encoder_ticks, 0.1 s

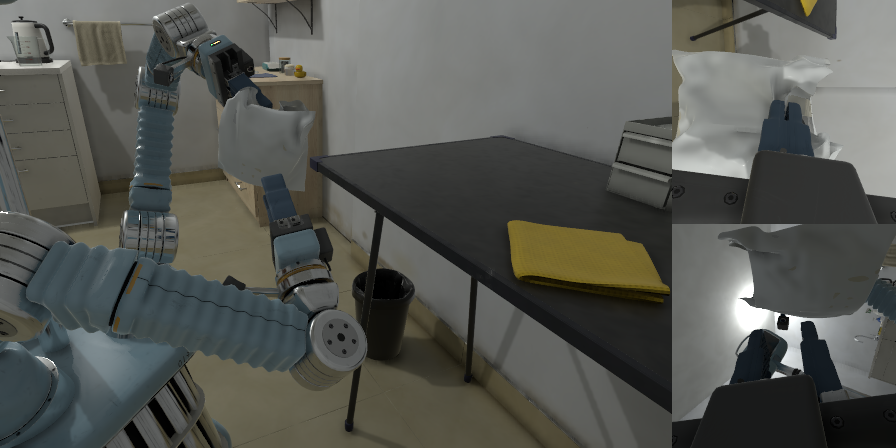R joints -7 47 10 77 86 115 -24, 478 26 902, -58 61 54, -26 49 -83, 30. L joints -43 -23 0 107 -38 50 89, 403 134 995, 83 -31 -47, 26 -54 80, 2. Torso joints 241. Camera 741 -458 1104, -31 86 -41, 94 34 1
1972,2582,2160,2923,3031,3358,1779,30,1563,1791,2049,3271,1620,2619,3066,2,241

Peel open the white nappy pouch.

1972,2582,2160,2923,3032,3358,1779,30,1546,1772,2043,3281,1666,2611,3064,0,241
